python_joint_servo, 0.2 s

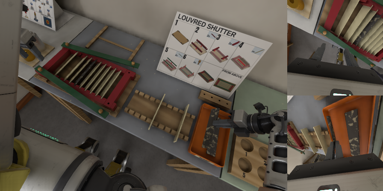R joints 52 84 -53 74 -63 91 -5, 383 -489 951, 5 50 -87, -9 -86 -50, 5. L joints 78 73 -58 119 98 -110 55, 354 322 1043, 0 0 -100, 16 -99 0, 60. Torso joints 405. Base. Camera 127 -220 1486, 45 11 -89, 34 -94 6
right.servo_j([0.904, 1.469, -0.917, 1.292, -1.105, 1.595, -0.095])
right.gripper.move(0.005)
left.servo_j([1.368, 1.279, -1.004, 2.073, 1.704, -1.921, 0.964])
left.gripper.move(0.060)
torso.move(0.405)
base.move(0.000, 0.000, 0.000)

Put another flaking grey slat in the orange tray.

right.servo_j([0.852, 1.464, -0.944, 1.294, -1.099, 1.524, -0.127])
right.gripper.move(0.000)
